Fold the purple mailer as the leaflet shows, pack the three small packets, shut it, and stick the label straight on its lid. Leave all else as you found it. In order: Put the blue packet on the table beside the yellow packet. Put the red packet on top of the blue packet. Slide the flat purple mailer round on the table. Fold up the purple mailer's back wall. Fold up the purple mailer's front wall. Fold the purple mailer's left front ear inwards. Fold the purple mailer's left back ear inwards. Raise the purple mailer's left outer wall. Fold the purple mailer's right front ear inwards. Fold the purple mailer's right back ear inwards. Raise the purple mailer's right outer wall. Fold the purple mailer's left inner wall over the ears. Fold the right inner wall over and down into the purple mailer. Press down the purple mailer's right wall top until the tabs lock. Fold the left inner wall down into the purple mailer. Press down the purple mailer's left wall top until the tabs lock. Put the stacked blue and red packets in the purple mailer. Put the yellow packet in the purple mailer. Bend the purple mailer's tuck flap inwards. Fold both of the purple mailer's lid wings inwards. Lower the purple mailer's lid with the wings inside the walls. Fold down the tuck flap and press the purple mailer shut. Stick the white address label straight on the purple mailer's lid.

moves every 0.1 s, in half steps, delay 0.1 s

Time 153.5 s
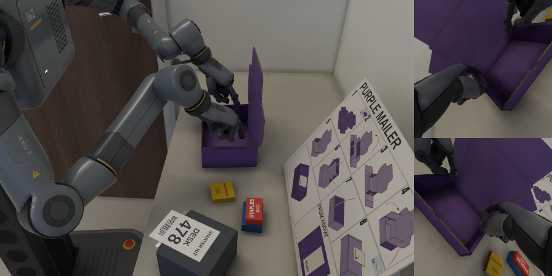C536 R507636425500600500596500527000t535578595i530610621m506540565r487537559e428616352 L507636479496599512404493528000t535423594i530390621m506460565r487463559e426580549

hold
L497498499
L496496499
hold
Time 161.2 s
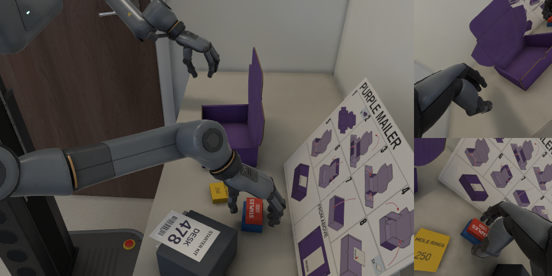C536 R522647377500600500599500490063t516508623i527588625m506587624r484587621e416585342 L495623501517598496405517524035t517479624i526427625m506427624r485427621e395546556

R500508500t500498500i500499500
hold
Rt500503500i500498500m500497500r500497500
Rt500505500i500496500m500495500r500495500
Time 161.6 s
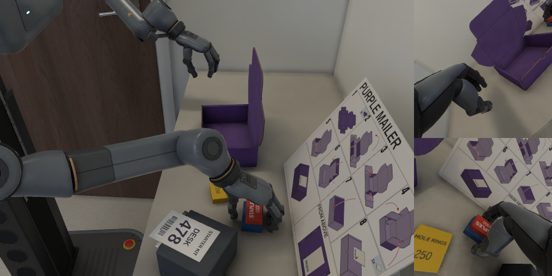C536 R522650377500600500599500490061t517508623i527586625m506586624r484587621e416586343 L495623501517598496405517524035t517479624i526427625m506427624r485427621e395546556

Ri500496500m500495500
Rt500504500i500496500m500495500r500495500
Rt500504500i500495500m500495500r500495500
Rt500504500i500495500m500495500r500495500
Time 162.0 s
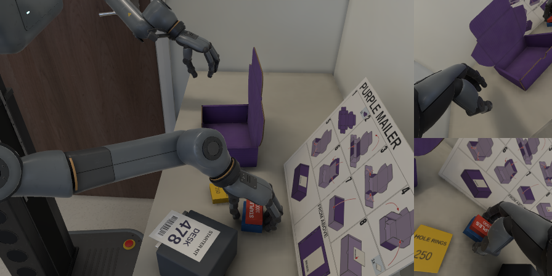C536 R522650377500600500599500490050t517514623i527582625m506580624r484581621e416586343 L495623501517598496405517524035t517479624i526427625m506427624r485427621e395546556

Rt500504500i500495500m500495500r500495500
Rt500504500i500495500m500495500r500495500
Rt500499500i500495500m500499500r500495500
Rt500501500i500499500r500495500
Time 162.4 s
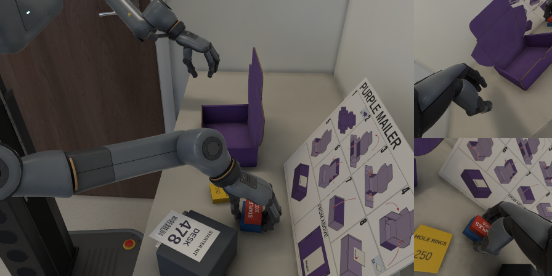C536 R522650377500600500599500490043t517516624i526576625m506575625r485574621e416586343 L495623501517598496405517524035t517479624i526427625m506427624r485427621e395546556

Rt500506499i500498499m500499499
Rt501511498i500497499m500498499r500499500
Rt501512498i500495499m500497499r500498500
hold
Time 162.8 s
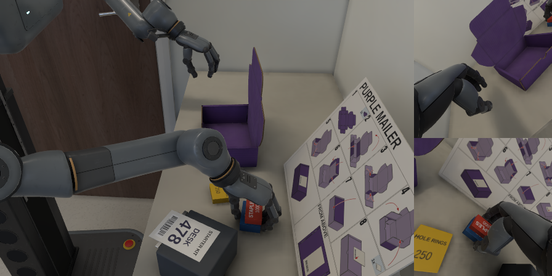C536 R522650377500600500599500490041t517517623i526576624m506575624r485572621e416586343 L495623501517598496405517524035t517479624i526427625m506427624r485427621e395546556

Rt500510499i500494500r500498499
Rm500497500r500497499
hold
R500494500
R500470500500498500500e501492485
R498446505e502490480
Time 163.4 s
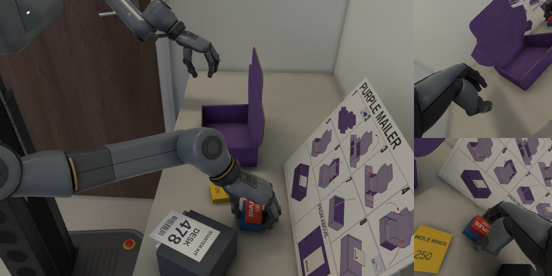C536 R522649377500600500599500490041t517517623i526575625m506574625r485572621e416586343 L495623501517598496405517524035t517479624i526427625m506427624r485427621e395546556

R487446536e499498496
R473456568500498500500
R468462585500496500500
R468462587500496500500
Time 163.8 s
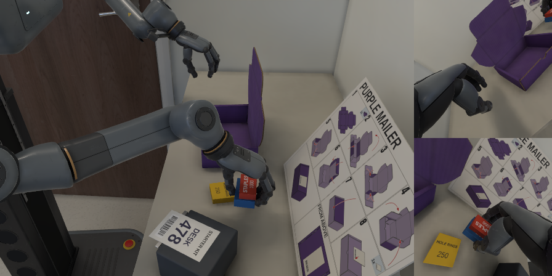C536 R518638387501600500600499492041t517517623i526575625m506574625r485572621e415586342 L495622501517598496405517525035t517479624i526427625m506427624r485427621e395546556

R470464584
R473466583500496500500i500495499r500499500
R477472586e519510538
R480476591500496500500
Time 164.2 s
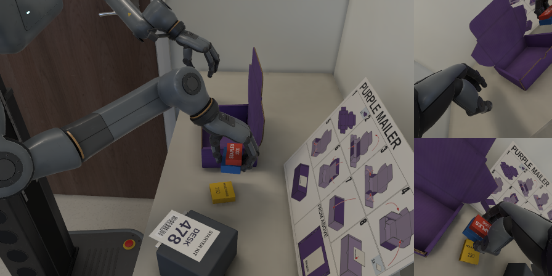C536 R512631406501600500600499494041t517517623i526575625m506574625r485572621e416589350 L495623501517598496405517524035t517479624i526427625m506427624r485427621e395546556

R488484595501496502500
R493492597501496502500
R497498596500496500500
R499502596e536498557
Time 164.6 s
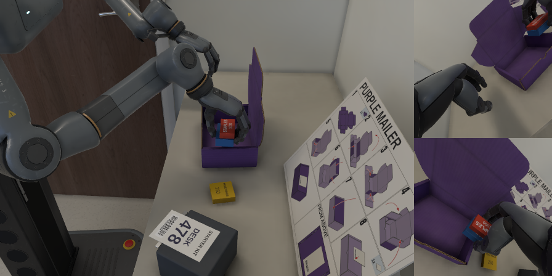C536 R510628428500600500600500497041t517517623i526575625m506574625r485573621e422591361 L495623501517598496405517524035t517479624i526427625m506427624r485427621e395546556

R501502597500496500500e557486544
R503502596e572474532
R503502596502496499500e576466536
R502502588e552472548
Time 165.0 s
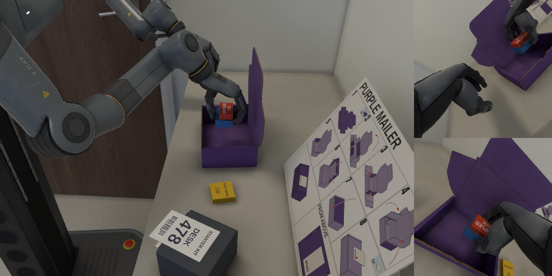C536 R510628449500600499600500499041t517517623i526575625m506574625r485573621e434588372 L495623501517598496405517524035t517479624i526427625m506427624r485427621e395546556

R501500552e523486537
R498498518
hold
hold
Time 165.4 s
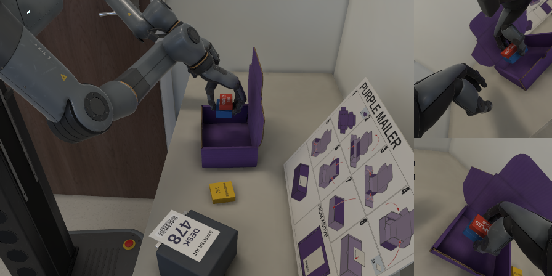C536 R510628459500600500600500500041t517517623i526575625m506574625r485573621e441584379 L495623501517598496405517524035t517479624i526427625m506427624r485427621e395546556

hold
hold
R503522501
R504544501
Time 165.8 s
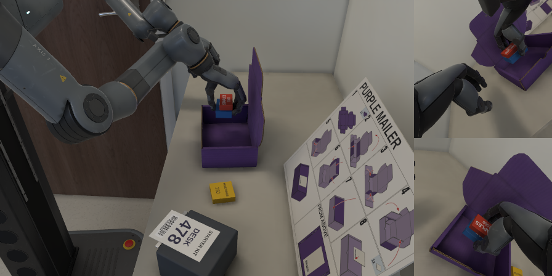C536 R510629459501600500600499500041t517517623i526575625m506574625r485573621e441584378 L495623501517598496405517524035t517479624i526427625m506427624r485427621e395546556

R504552499
R504552499
R502550499
R500546500
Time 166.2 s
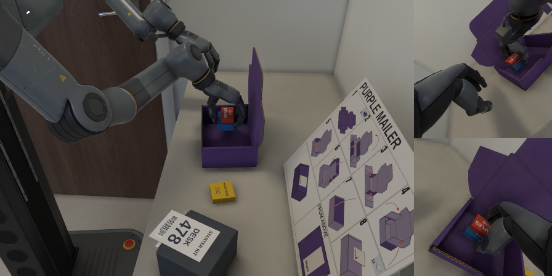C536 R511641459500600500600500501041t517517623i526575625m506574625r485573621e440585380 L495623501517598496405517525035t517479624i526427625m506427624r485427621e395546556

R498538501
R497530499t501508499i500496499
R499516498t500503500i500499500m500499500r500499500
Rt500499500i500501500m500501500r500501500
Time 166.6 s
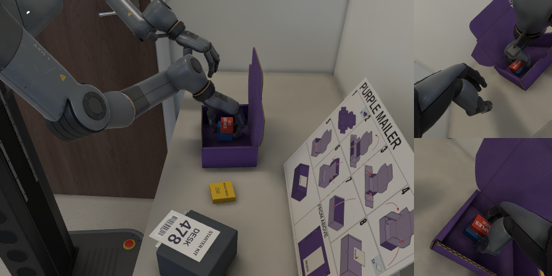C536 R511649459500600500600500501041t517517623i526575625m506574625r485573621e439586382 L495623501517598496405517524035t517479624i526427625m506427624r485427621e395546556

Rt500499500i500501500m500502500r500502500
R500500500t500498500i500502500m500502500r500503500
R500500500t500498500i500503500m500503500r500503500
Rt500495500i501506500m500506500r499507500
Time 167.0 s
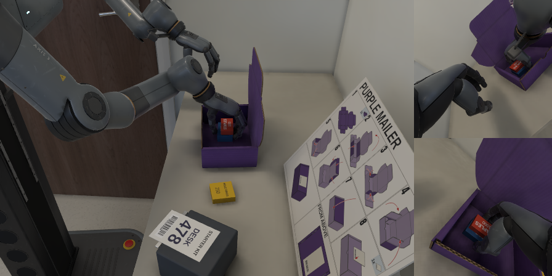C536 R511649459500600500600500501045t517515624i526577625m506576625r485575621e439586382 L495623501517598496405517524035t517479624i526427625m506427624r485427621e395546556

Rt500494500i501506500m500507500r499509500
Rt500496500
Rm500503500
hold
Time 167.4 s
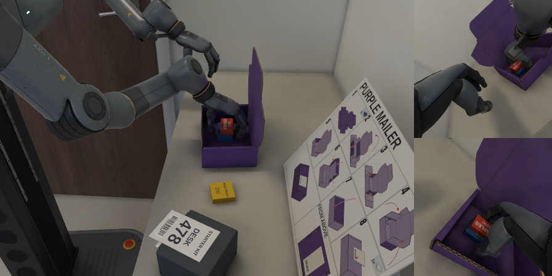C536 R511649459500600500600500501057t517510624i527584625m506583625r484584621e439586382 L495623501517598496405517524035t517479624i526427625m506427624r485427621e395546556

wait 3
R496458499e508498487
R490418497
R486408484500496500500 L500498500
R481418464498494501500t500498500i500502500m500502500r500502500
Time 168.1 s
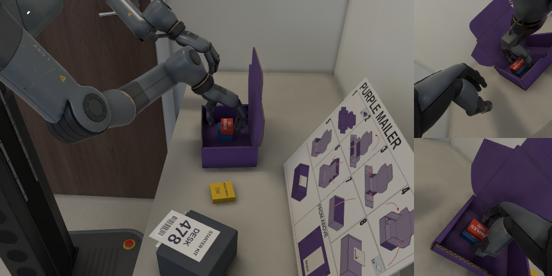C536 R510640459501600501600499501058t517510624i527584625m506584625r484584621e439585379 L495623501517598496405517524035t517479624i526427625m506427624r485427621e395546556

R486448433498494501500t500492500i501508500m500508500r499508500
R492480408t500487500i501513500m500513500r499513500e479502414
R498496395501496502500
R498502395501494502500
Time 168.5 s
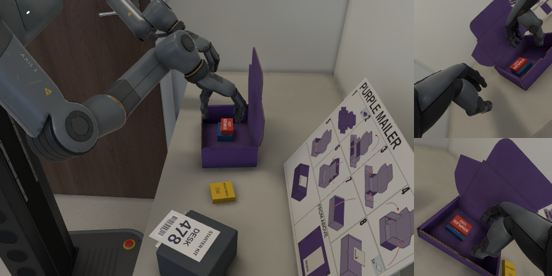C536 R507628445501600500600499504072t516503624i528591625m506591625r483592622e436586365 L495622501517598496405518524035t517479624i526427625m506427624r485427621e395546556

R499504397498494501500
R497502398498494501500e467480416
R497502398500494500500e465472417
R499502397500494500500e463468422
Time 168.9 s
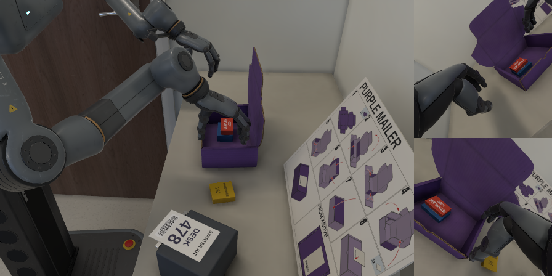C536 R507629422500600500600500509084t516496624i528597625m506597625r483597621e428584346 L495622501517598496405518525035t517479624i526427625m506427624r485427621e395546556

R499502397500496500500e462462426
R497502406500496500500e467460433
R498502444e481474462
R500500481e494492489
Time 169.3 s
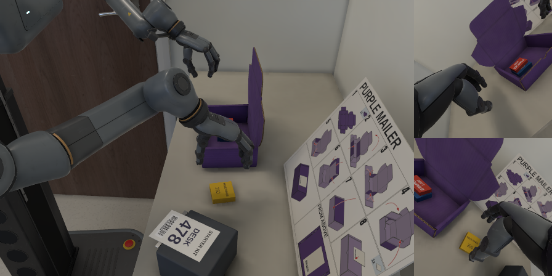C536 R506629400501600500599499513084t516496624i528597625m506597625r483597621e420575329 L495622501517598496405517525035t517479624i526427625m506427624r485427621e395546556

R502500499
hold
R500504500t500503500i500498500m500498500r500498500
R499524498t500505500i500496500m500495500r500496500
